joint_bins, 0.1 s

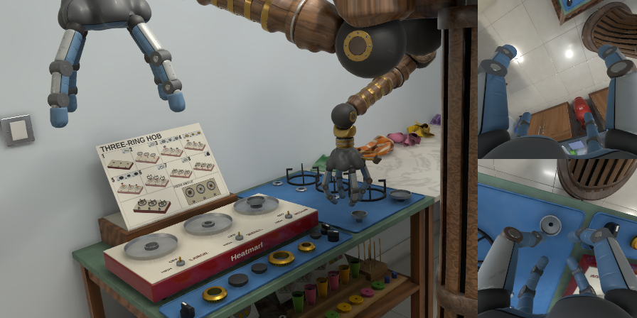R joints 83 83 -133 141 49 -71 29, 340 -333 93, 0 0 -100, 78 63 0, 64, tips 0 -41 179, 41 0 179, 0 42 179, -42 0 179. L joints -6 112 72 115 -118 -96 -25, 359 624 581, 0 0 -100, 0 -100 0, 195, tips 0 110 179, 110 0 179, 0 -110 179, -110 0 179. Torso joints 445. Base. Camera -171 1145 661, 51 -82 -25, -86 -51 -10

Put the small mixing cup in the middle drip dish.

132 128 122 128 123 130 127 83 128 128 128 128 128 128 128 128 128 128 128 128 128 128 128 128 128 128 128 255 128 128 128 128 128 128 128 128 128 128 128 128 128 128 128 128
